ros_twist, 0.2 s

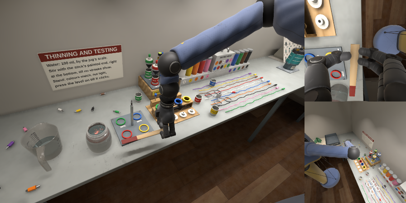R 581 -253 99, 1 -3 -100, -96 28 -1, 16, tips 0 -22 159, 15 17 160, -15 17 160. Base. Camera 236 120 695, 60 -49 -63, -59 -80 7

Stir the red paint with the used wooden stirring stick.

twist: {linear: {x: 0.038, y: 0.058, z: 0.262}, angular: {x: -0.29, y: 0.12, z: -0.72}}
gripper: {position: 0.002}
thumb: {thumb_x: 0.000, thumb_y: 0.010, thumb_z: -0.003}
index: {index_x: 0.000, index_y: -0.006, index_z: 0.001}
middle: {middle_x: 0.000, middle_y: -0.012, middle_z: -0.003}
cmd_vel: {linear: {x: 0.000, y: 0.000}, angular: {z: 0.00}}
